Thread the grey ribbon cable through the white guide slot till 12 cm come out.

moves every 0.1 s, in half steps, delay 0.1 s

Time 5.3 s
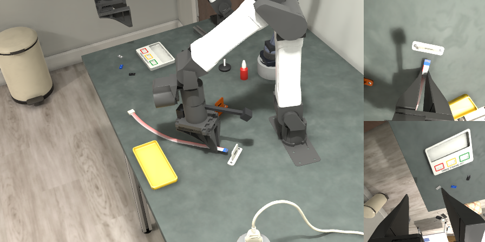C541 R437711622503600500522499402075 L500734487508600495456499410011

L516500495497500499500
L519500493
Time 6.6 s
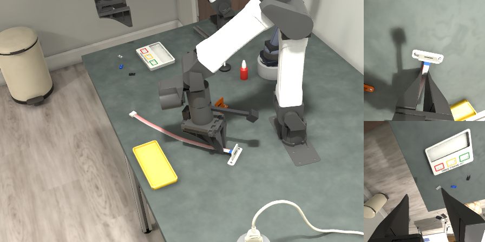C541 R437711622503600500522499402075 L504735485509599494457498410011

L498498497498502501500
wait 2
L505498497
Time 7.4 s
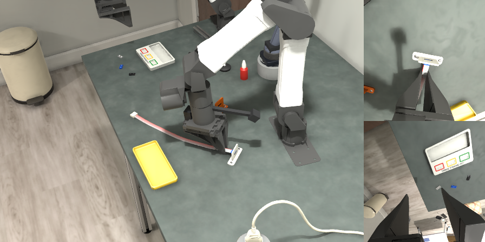C541 R437711622503600500522499402075 L506734485510599494456499410011

L531498482
L522498490
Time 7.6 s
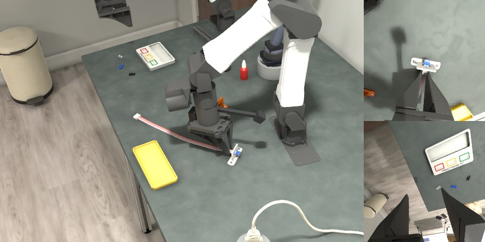C541 R437711622503600500522499402075 L509734483509599494457499410011

L513498494
hold
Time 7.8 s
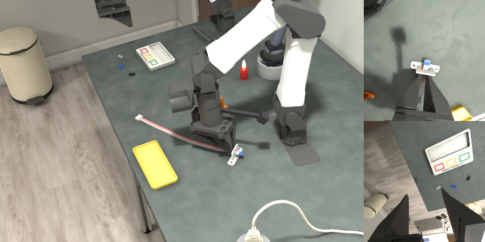C541 R437711622503600500522499402075 L511734482509599494457499410011

hold
L508500497499502498540
L507500496499502498540
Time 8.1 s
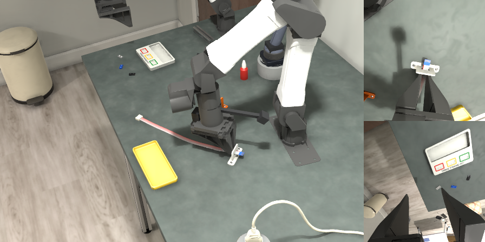C541 R437711622503600500522499402075 L511734482509599494457499410011

L507500496499500498540
L508498497499500498519
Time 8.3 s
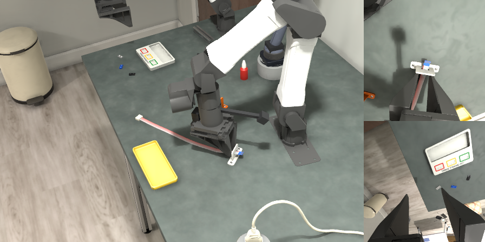C541 R437711622503600500522499402075 L510734482509599494456499410035

hold
hold
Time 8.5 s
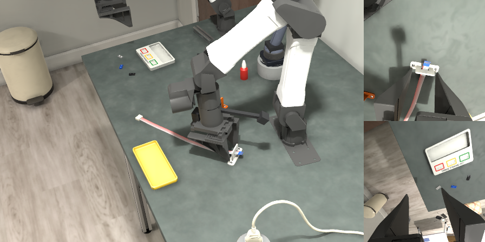C541 R437711622503600500522499402075 L511734482509599494456499410054

L512500497503500505500
L522498493508500516500
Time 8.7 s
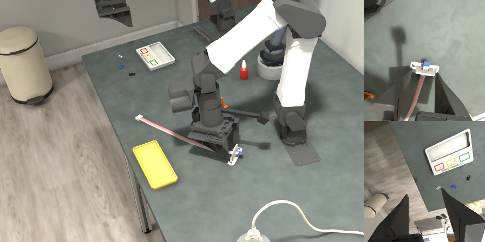C541 R437711622503600500522499402075 L511734482509599494456499410054

L530498491515498526500
L534496486517498530500
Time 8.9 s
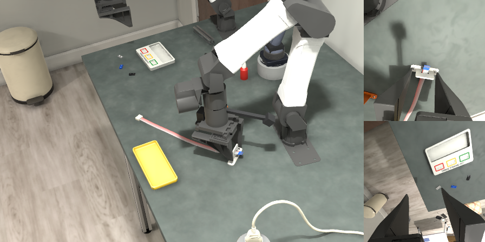C541 R437711622503600500522499402075 L513734481503600497457499410054

L527498487512500523500
L517500494
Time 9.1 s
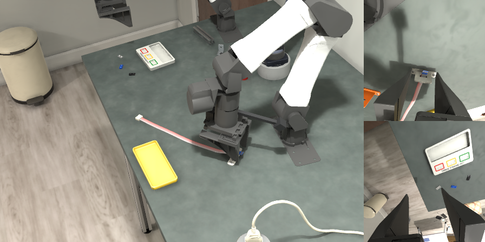C541 R437711622503600500522499402075 L516733480492600503458499409054

hold
L506504501503500501500
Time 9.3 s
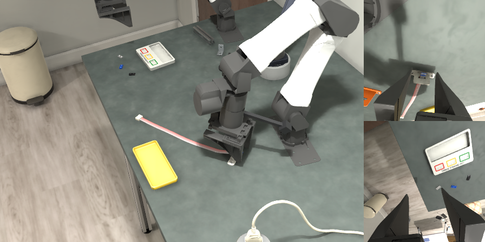C541 R437711622503600500522499402075 L517733479490599504457499410054

L504502502
hold
